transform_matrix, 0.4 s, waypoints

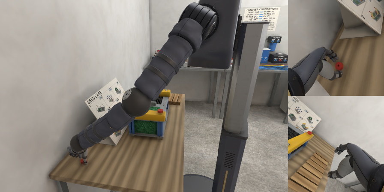R 359 -470 308, 28 8 -96, 91 29 29, 75, tips 14 2 125, 24 91 126, 7 92 125, -9 40 66, -21 39 59. L 529 419 27, 9 -6 -99, -86 49 -11, 41, tips 15 -18 125, 23 -74 126, 7 -73 126, -10 -40 66, -21 -39 60. Base. Camera -69 875 647, 43 -81 -40, -89 -46 -3
right matrix: -0.298 0.913 0.279 0.359 0.955 0.286 0.084 -0.470 -0.003 0.291 -0.957 0.308; gripper: 0.075; thumb: 0.014 0.002 0.125; index: 0.024 0.091 0.126; middle: 0.007 0.092 0.125; ring: -0.009 0.040 0.066; little: -0.021 0.039 0.059
left matrix: -0.495 -0.864 0.090 0.529 -0.869 0.492 -0.059 0.419 0.006 -0.107 -0.994 0.027; gripper: 0.041; thumb: 0.015 -0.018 0.125; index: 0.023 -0.074 0.126; middle: 0.007 -0.073 0.126; ring: -0.010 -0.040 0.066; little: -0.021 -0.039 0.060
base: 0.000 0.000 0.000

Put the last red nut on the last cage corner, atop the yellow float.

right matrix: -0.298 0.913 0.279 0.359 0.955 0.286 0.084 -0.471 -0.003 0.291 -0.957 0.308; thumb: 0.015 0.002 0.125; index: 0.024 0.092 0.126; ring: -0.009 0.041 0.066
left matrix: -0.487 -0.869 0.090 0.529 -0.874 0.484 -0.048 0.420 -0.002 -0.102 -0.995 0.018; gripper: 0.025; thumb: 0.015 -0.026 0.125; index: 0.023 -0.066 0.126; middle: 0.007 -0.063 0.126; little: -0.022 -0.039 0.060
